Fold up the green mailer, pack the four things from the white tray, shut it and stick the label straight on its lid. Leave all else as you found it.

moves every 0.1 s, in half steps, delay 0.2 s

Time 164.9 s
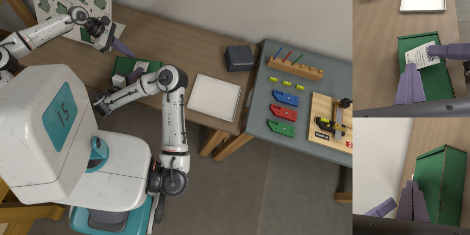C568 R469707391544532584497594466000e503645340 L462702404564576493489500401000e363648356

R497520492 L528532497
L513534500500500500500
L504534501
R500500500 L504536499
L504526499
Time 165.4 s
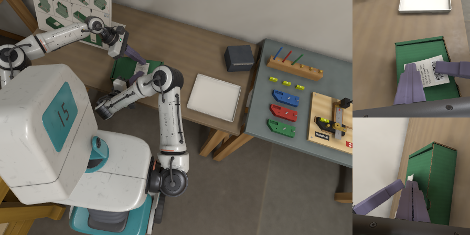C568 R469712389544532584496594466000e499645340 L471712403564576493489500401000e371651359

L500518500
L500516500
R500500500500500500512
hold
R500500500
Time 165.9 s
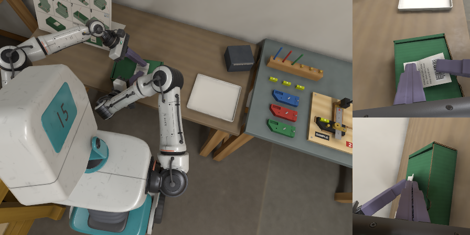C568 R469712389544532584497594466000e499645340 L472714403565576493489500401000e371654359

hold
hold
hold
hold
R501498502
R501496502
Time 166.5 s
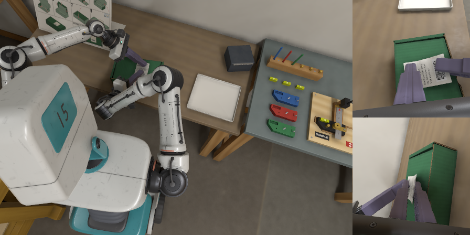C568 R469712389544532584497594466012e499645340 L472714403565576493489501401000e371654359

R501496502
hold
hold
hold
hold
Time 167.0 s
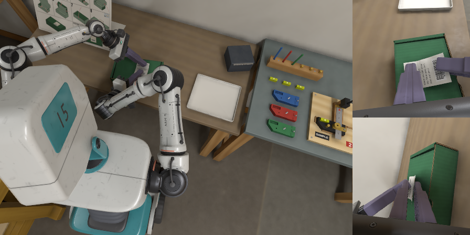C568 R469711389544532584497594466012e499645340 L472714403565576493489501401000e371654359

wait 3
R500500487
R499498473
R498494463e487482492
R503490459e480466484
R531482473e501446477
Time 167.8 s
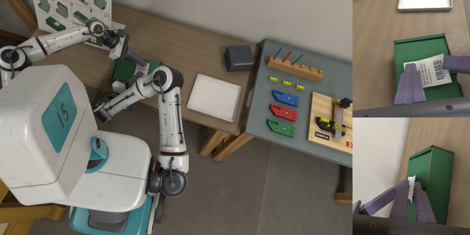C568 R469710385544532584497594466012e499645340 L472714403565576493489501401000e371654359

R561476492500500500528e533436472 L502514499
R577472504e546430466 L502502499
R580470507498502501500e556440465 L501488497499500503520
R578468506e570456468 L499470492
R577470504e578466468 L498460482
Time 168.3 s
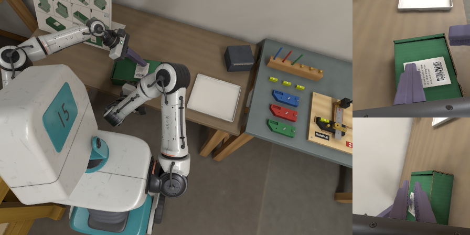C568 R482704381543532584497594467012e502630333 L472714403564576493489500401000e371653359

R578470506e578470461 L496472468
R576470506e576474458 L494490458
R565474504e566480459 L495500460
R551480502e552486466 L496500468
R528490501 L496500482
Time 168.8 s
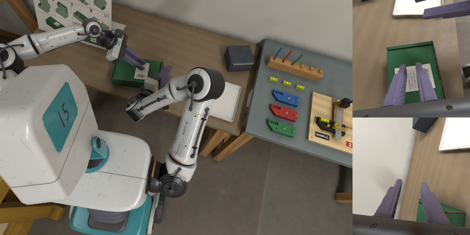C568 R503695382544532584496594466040e524620322 L471707395564576493489500401020e367648357

L500500494
R501500502
hold
L500500500
hold
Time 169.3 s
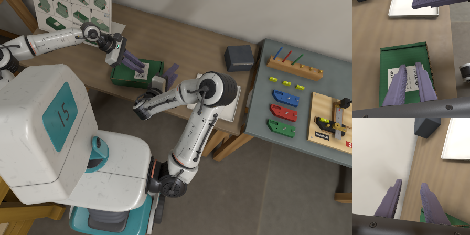C568 R509694383544532584496594466040e531618318 L470708391564576493489500401020e365647356

R499500498
hold
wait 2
L498512501
L498524501
L497528499
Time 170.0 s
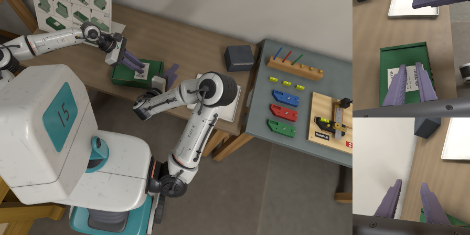C568 R509693382544532584496594466040e531618318 L470708391564576493489500401020e365647356

L496528499
L496528501
L496526501
L497520499
hold
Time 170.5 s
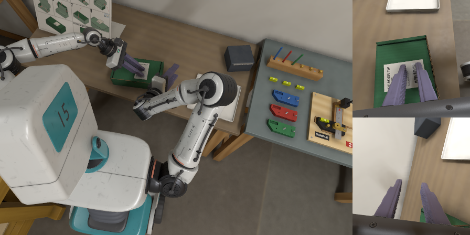C568 R508693382544532584496594466040e531618318 L470714392564576493489500401020e364650357

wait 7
R501500502
hold
hold
hold
L490492501
L482464502497500505540e494474489
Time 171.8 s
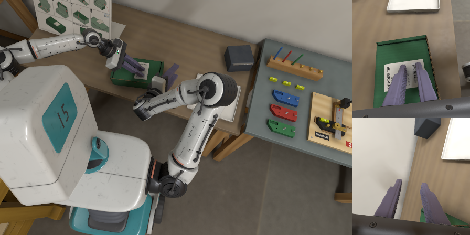C568 R508693382544532584496594466040e531618318 L470714391565575494489501401020e363651357

L469436502e479466482
L451430499e463472477
L432446498e446482472
L418468496e436494467
L410478496e435502465
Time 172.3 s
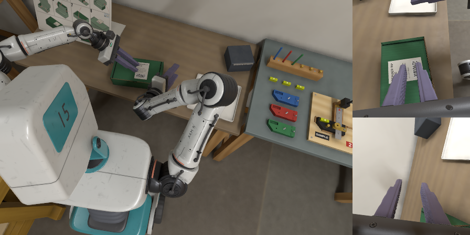C568 R509693382544532584496594466040e531618317 L462703392564577493489500401028e358645353

L408482495e437506464
L410482494e441508463
L410482494e445510461
L410482496e449514462
L412484496e456512462
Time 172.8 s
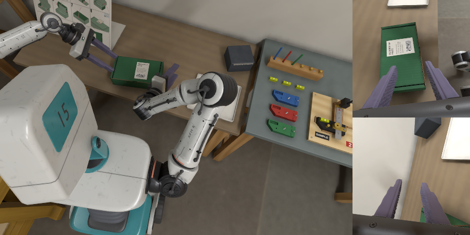C568 R508693382544532584496594466040e531618317 L438696390564577493489500401060e341645343

L421484497e463510466
L435486496e472508473
L464494499
hold
L500500500
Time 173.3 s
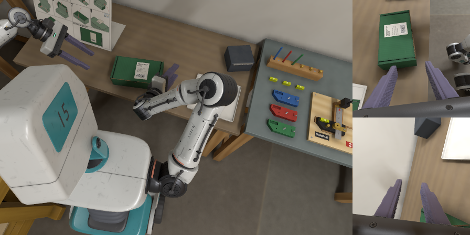C568 R508693382544532584496594466040e531618317 L415691389564576493489500401060e329649333

L500500500500500500500
L500500500
hold
hold
hold
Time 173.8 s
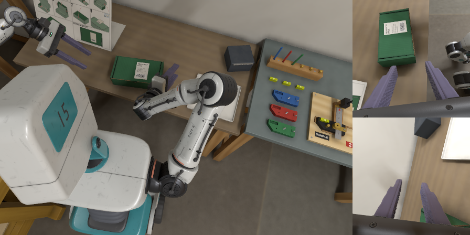C568 R509693382544532584496594466040e531618318 L414691389564577493489500401060e328649333

hold
hold
hold
hold
hold
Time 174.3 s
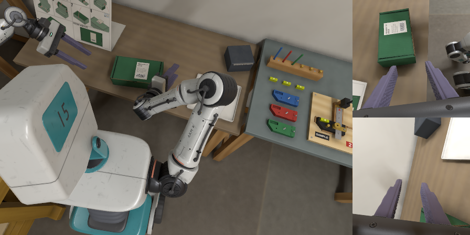C568 R509693382544532584496594466040e531618318 L414691389564577493489500401060e328649333

hold
hold
hold
hold
hold
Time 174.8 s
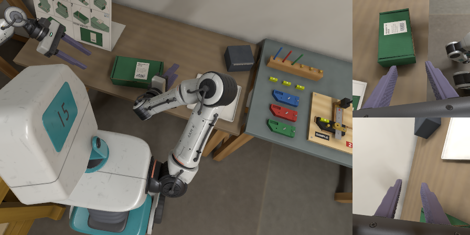C568 R509693382544532584496594466040e531618318 L414691389564577493489500401060e328649333

done
